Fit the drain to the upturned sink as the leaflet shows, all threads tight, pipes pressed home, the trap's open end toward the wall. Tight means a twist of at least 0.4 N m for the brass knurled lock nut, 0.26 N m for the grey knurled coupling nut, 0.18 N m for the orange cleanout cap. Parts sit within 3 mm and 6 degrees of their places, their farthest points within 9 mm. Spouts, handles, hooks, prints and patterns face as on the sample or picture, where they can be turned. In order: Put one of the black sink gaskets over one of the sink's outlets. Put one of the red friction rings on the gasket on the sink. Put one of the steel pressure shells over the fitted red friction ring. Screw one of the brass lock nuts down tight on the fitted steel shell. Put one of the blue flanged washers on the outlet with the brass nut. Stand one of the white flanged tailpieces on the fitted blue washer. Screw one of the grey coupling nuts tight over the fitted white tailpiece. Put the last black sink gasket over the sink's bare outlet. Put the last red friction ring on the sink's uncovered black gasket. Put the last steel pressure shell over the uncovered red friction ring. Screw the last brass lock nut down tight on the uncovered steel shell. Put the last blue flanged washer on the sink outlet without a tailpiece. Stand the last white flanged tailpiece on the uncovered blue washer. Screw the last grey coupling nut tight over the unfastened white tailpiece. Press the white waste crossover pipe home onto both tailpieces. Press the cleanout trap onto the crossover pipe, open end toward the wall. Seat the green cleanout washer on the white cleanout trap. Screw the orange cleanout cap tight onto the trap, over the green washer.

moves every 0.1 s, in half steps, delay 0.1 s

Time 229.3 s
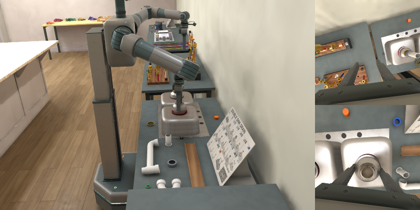C525 R534706686500600500480499402089e539613605 L555640836500600500490500401067e478566872

R497524500
R499518499
R499510499
R497506497500500500512
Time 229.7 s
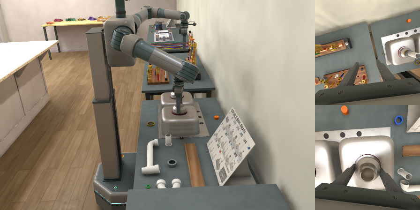C525 R533710686500600500480499402089e539615605 L556640836500600500490500401067e478566872

hold
hold
R499498499
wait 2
R499482499e506486500
R499464499e510474499
